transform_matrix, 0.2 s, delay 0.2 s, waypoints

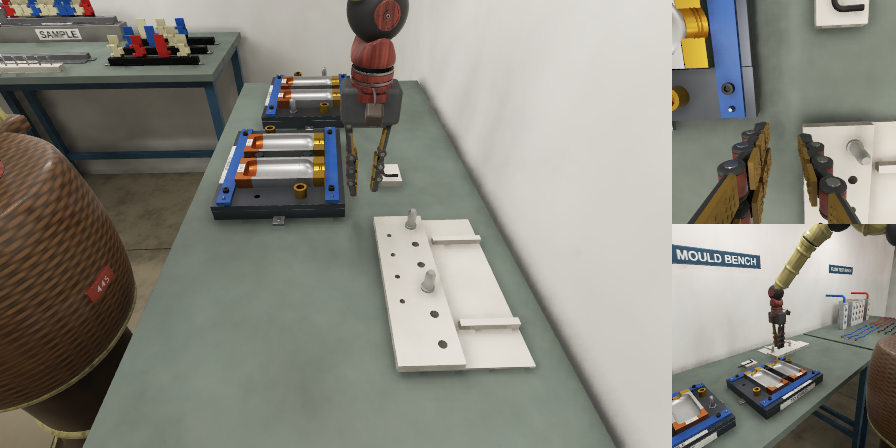R 630 212 102, -2 0 -100, 99 11 -2, 27. Camera 629 -334 481, -7 74 -67, 100 9 -1
matrix: -0.114 0.993 -0.018 0.630 0.993 0.114 -0.001 0.212 0.001 -0.018 -1.000 0.102; gripper: 0.027

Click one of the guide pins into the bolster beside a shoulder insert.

matrix: -0.111 0.994 -0.008 0.717 0.994 0.111 0.000 0.190 0.001 -0.008 -1.000 0.099
